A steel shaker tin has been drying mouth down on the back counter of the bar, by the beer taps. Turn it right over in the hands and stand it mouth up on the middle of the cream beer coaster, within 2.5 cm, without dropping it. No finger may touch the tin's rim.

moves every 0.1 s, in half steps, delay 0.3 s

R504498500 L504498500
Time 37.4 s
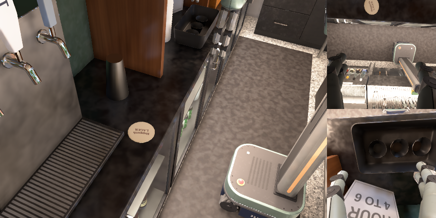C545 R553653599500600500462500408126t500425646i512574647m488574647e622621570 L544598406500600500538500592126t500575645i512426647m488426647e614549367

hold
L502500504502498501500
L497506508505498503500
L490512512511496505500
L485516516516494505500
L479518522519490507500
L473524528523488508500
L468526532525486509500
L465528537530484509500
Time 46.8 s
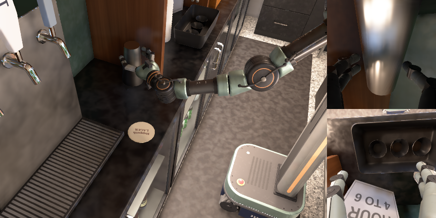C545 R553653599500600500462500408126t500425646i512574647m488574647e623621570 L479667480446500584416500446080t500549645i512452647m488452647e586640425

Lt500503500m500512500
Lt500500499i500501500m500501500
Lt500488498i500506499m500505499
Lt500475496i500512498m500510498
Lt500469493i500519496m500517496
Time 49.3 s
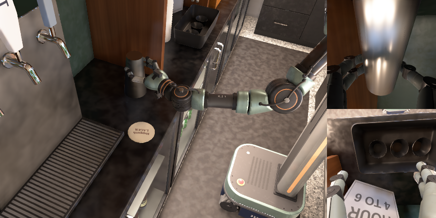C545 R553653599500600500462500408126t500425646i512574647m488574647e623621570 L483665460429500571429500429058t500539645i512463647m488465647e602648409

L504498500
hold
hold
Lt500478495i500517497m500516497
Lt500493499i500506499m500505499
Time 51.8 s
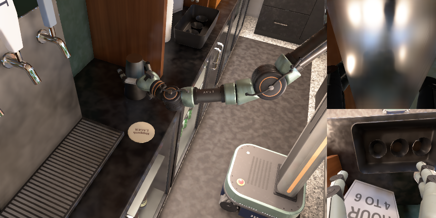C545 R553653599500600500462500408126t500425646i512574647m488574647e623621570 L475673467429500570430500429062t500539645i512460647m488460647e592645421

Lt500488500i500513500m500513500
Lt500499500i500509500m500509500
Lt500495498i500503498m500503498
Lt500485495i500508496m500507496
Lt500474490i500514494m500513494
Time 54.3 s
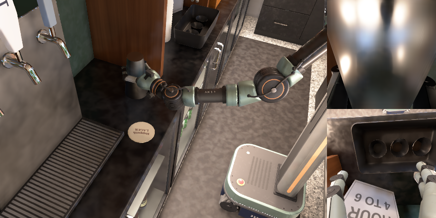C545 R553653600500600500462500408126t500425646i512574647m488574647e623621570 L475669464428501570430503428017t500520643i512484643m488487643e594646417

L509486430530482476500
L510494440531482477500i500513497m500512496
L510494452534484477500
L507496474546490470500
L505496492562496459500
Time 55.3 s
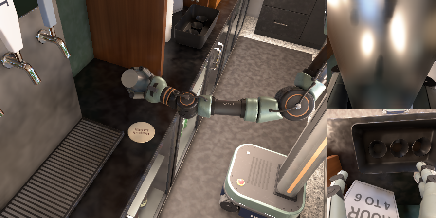C545 R553653599500600500462500408126t500425646i512574647m488574647e622621570 L478662440416500554466577447017t500520643i512484644m488487643e605646399

L504496500600500436500
L504496500598500437500
L503496502598500437500
L503496502586500444500
L504498498577498450500
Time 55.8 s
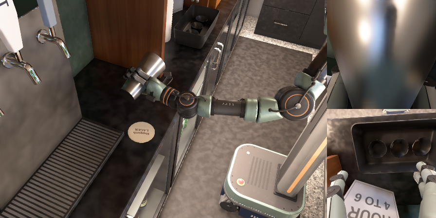C545 R553653599500600500462500408126t500425646i512574647m488574647e623621570 L478662440416500554518594528017t500520643i512484644m488487643e605646399

L506502475559494464500
L510510452542488475500
L512522429535484479500
L512530422532484483500
L511536419529484485500
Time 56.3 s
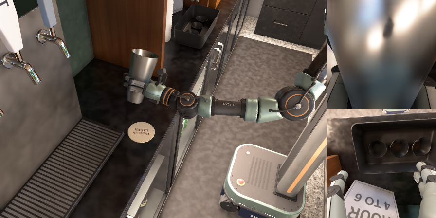C545 R553653599500600500462500408126t500425646i512574647m488574647e623621570 L478662438415500553549537579017t500520643i512484644m488487643e606646398

L511536424524486489500
L510530440517490492500
L508520458510494495500
L506508480
hold
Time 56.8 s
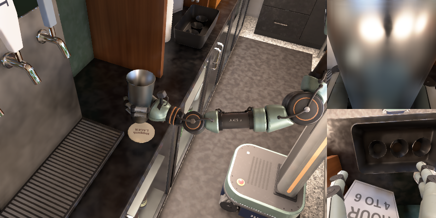C545 R553653599500600500462500408126t500425646i512574647m488574647e623621570 L480671418409500541541506591017t500520643i512484644m488487643e609645393

L503496502500500500500m500513495
hold
hold
hold
hold
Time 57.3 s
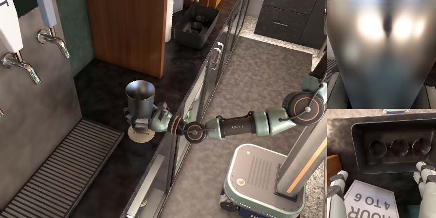C545 R553653599500600500462500408126t500425646i512574647m488574647e623621570 L481674413408500538538500592017t500520643i512484644m488488643e609644392

hold
hold
hold
L504508505
L504522505
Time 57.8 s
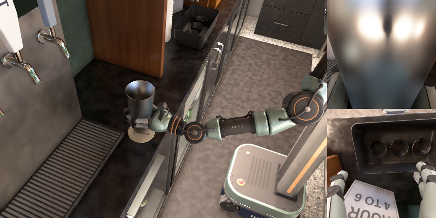C545 R553653599500600500462500408126t500425646i512574647m488574647e622621570 L480674413408500538538500592017t500520643i512484644m488488642e609644392

L505528503
L505526503
L503520502
L503514502
L503506502
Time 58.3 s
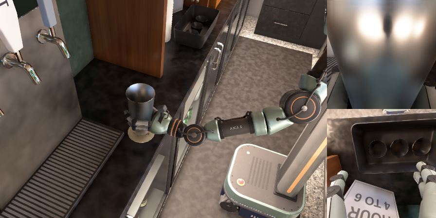C545 R553653599500600500462500408126t500425646i512574647m488574647e622621570 L481678413408500539539500592017t500520643i512484644m488488642e608645395

hold
hold
hold
Lt500485495i500510498m500509497
Lt500495498i500503499m500503499
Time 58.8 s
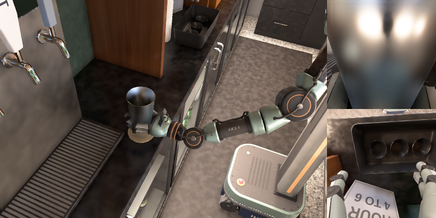C545 R553653599500600500462500408126t500425646i512574647m488574647e622621570 L481681413408500539539500592017t500520643i512484644m488488642e606646398

Lt500501500i500499500m500499500
Lt500502500i500498500m500498500
Lt500502500i500497500m500497500
Lt500503500i500497500m500496500
L504498500502500501500t500514502i500484502m500480503
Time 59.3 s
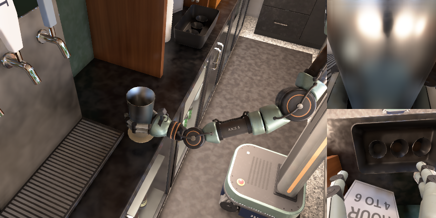C545 R553653599500600500462500408126t500425646i512574647m488574647e622621570 L481681413408500539539500592020t500522643i512483644m488487643e606646398

Lt500526502i500471502m500472504
L504496500t500530501i500467501m500467503
Lt500529500i500470500m500468501
Lt500528500i500473500m500472500
Lt500519501i500479500m500476500
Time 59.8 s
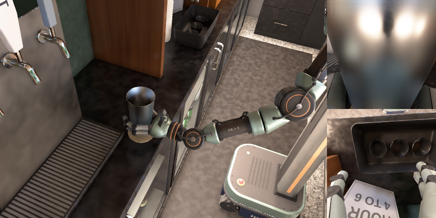C545 R553653599500600500462500408126t500425646i512574647m488574647e622621570 L481682413408500539539500592048t500535645i512469646m488471645e606646398

Lt500510501i500487500
Lt500504500i500493500m500491499
Lt500504499
Lt500503499i500499500
L504496500m500499500
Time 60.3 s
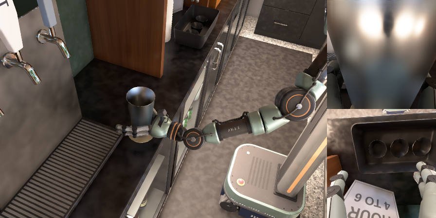C545 R553653599500600500462500408126t500425646i512574647m488574647e622621570 L481682413408500539539500592126t500572646i512428647m488429647e606646398

L517496496
L531494489
L552492479
L568488472
L584486466
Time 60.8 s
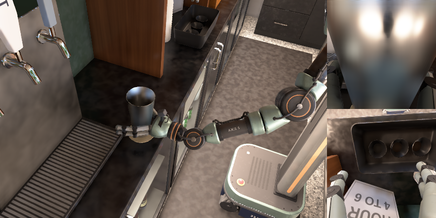C545 R553653599500600500462500408126t500425646i512574647m488574647e622621570 L481682413408500539539500592126t500576645i512426647m488426646e607646397

L591482466
L588480466
L580478468
L566480476
L550482482
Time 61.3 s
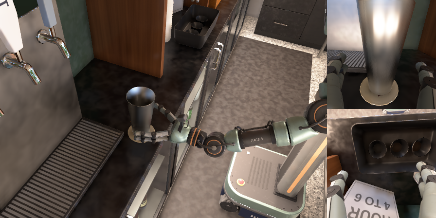C545 R553653599500600500462500408126t500425646i512574647m488574647e622621570 L499680406408500539539500592126t500576645i512426647m488426646e623642381

L527488491
hold
hold
hold
hold
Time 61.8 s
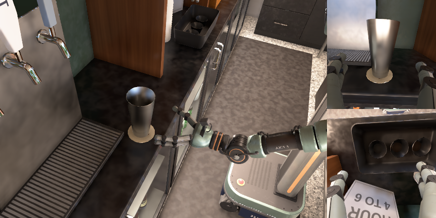C545 R553653599500600500462500408126t500425646i512574647m488574647e622621571 L513676400408500539539500592126t500576645i512426647m488426646e632630369

L504496500
L506496499
hold
hold
L502496501
